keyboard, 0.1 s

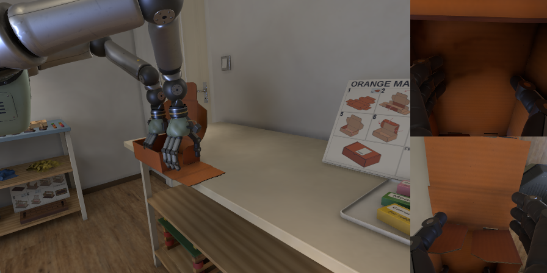R -86 275 809, 5 100 4, -69 6 -72, 92, tips 0 -56 145, 23 54 147, 0 54 147, -23 54 147. L -196 307 995, 0 100 0, 83 0 56, 95, tips 0 56 145, 23 -57 146, 0 -57 146, -23 -57 146. Base. Camera 326, -2 24 97, 100 7 0

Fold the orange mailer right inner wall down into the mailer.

R> d2 r3 s20 i2 e2 l2
